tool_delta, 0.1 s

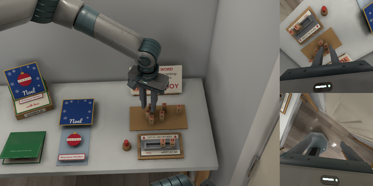R 35 779 218, 0 100 0, 46 0 -89, 128. L -1 944 744, 0 100 0, -90 0 44, 26. Base. Camera 1007, -3 76 65, 100 3 0

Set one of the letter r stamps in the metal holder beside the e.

R500500500 L500499505 B500500500
